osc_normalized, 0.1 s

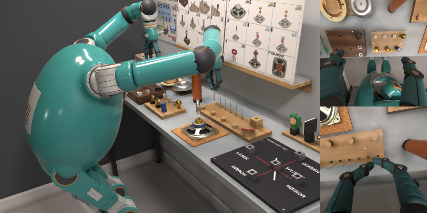R 551 -126 929, 0 0 -100, 1 100 0, 16, tips 0 -8 145, 12 6 145, -12 44 148. L 361 90 1043, -1 0 -100, 0 -100 0, 126, tips 0 75 145, 12 -74 147, -12 -74 147. Base. Camera -201 -1517 1527, 31 87 -39, 92 -37 -10

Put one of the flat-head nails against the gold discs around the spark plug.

[-0.054, -0.071, 0.006, -0.006, 0.001, -0.110, 0.77, 0.000, 0.000, 0.000, 0.000, 0.000, 0.000, 0.000, 0.000, 0.000, 0.000, 0.000, 0.000, 0.000, 0.000, 0.000, -1.00, 0.000, 0.000, 0.000, 0.000, 0.000, 0.000, 0.000, 0.000, 0.000, 0.000, 0.000, 0.000]
